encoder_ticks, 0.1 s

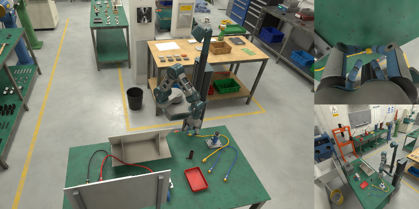R joints -33 -89 17 119 1 46 -159, 24 372 58, 1 -1 -100, 20 -98 2, 45, tips 0 -32 157, 32 0 157, 0 32 158, -31 0 157. Torso joints 564. Base. Camera 568 1363 1271, -19 -73 -66, -97 22 4
1673,1031,2237,3396,2054,2571,235,45,0,-32,157,32,0,157,0,32,158,-31,0,157,564,0,0,2048

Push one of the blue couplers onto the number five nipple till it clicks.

1664,1049,2214,3365,2057,2613,360,45,0,-32,157,31,0,157,0,32,158,-31,0,157,564,0,0,2048
